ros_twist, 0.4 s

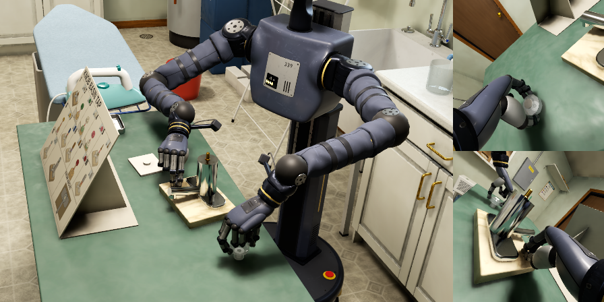R 604 47 36, 41 32 -85, 67 53 52, 0, tips 16 48 122, 25 53 126, 6 51 126, -10 42 58, -22 42 53. L 680 342 39, 0 0 -100, -90 44 0, 44, tips 15 -14 125, 24 -73 126, 6 -73 126, -10 -41 66, -22 -39 60. Camera 1540 1027 919, -66 -57 -50, -68 73 6

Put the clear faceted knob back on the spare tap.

right_twist: {linear: {x: 0.000, y: 0.000, z: 0.000}, angular: {x: 0.00, y: 0.00, z: 0.00}}
right_gripper: {position: 0.000}
right_thumb: {thumb_x: 0.000, thumb_y: 0.000, thumb_z: 0.000}
right_index: {index_x: 0.000, index_y: 0.000, index_z: 0.000}
right_middle: {middle_x: 0.000, middle_y: 0.000, middle_z: 0.000}
right_ring: {ring_x: 0.000, ring_y: 0.000, ring_z: 0.000}
right_little: {little_x: 0.000, little_y: 0.000, little_z: 0.000}
left_twist: {linear: {x: 0.000, y: 0.001, z: 0.011}, angular: {x: 0.00, y: 0.00, z: 0.00}}
left_gripper: {position: 0.027}
left_thumb: {thumb_x: 0.002, thumb_y: -0.031, thumb_z: -0.006}
left_index: {index_x: -0.002, index_y: 0.012, index_z: -0.003}
left_middle: {middle_x: 0.000, middle_y: 0.010, middle_z: -0.005}
left_ring: {ring_x: 0.000, ring_y: 0.000, ring_z: -0.006}
left_little: {little_x: 0.002, little_y: -0.003, little_z: -0.006}
